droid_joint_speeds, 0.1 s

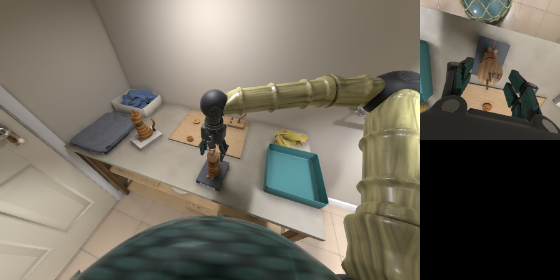R joints 104 31 85 129 101 84 -64, 501 18 192, 0 0 -100, 32 95 0, 73. Torso joints 607. Base. Head 4 46. Camera 130 5 656, 69 5 -73, 7 -100 0

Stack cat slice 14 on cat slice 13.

[0.18, 0.01, 0.11, -0.11, 0.26, 0.09, 0.11, 0.35, 0.000, 0.000, 0.000, 0.00, 0.00, 0.00]
